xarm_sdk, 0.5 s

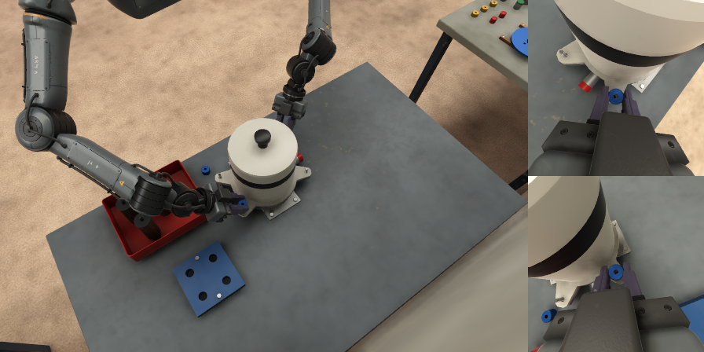R 559 -164 94, 22 67 -71, 95 -32 0, 26. L 445 86 92, 23 -50 -84, -90 -43 0, 26. Base. Camera 913 -360 994, -38 30 -88, 63 78 -1
right.set_servo_cartesian([558.6, -164.2, 93.6, -179.8, -44.7, 71.0])
right.set_gripper_position(235)
left.set_servo_cartesian([445.2, 85.6, 92.3, 179.7, -33.4, -64.3])
left.set_gripper_position(239)
base.move(0.0, 0.0, 0.0)

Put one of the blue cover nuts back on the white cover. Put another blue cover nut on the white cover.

right.set_servo_cartesian([559.2, -163.6, 82.2, -179.6, -45.1, 70.9])
right.set_gripper_position(11)
left.set_servo_cartesian([446.6, 85.5, 80.7, 180.3, -33.6, -64.6])
left.set_gripper_position(0)
base.move(0.1, 0.0, 0.0)
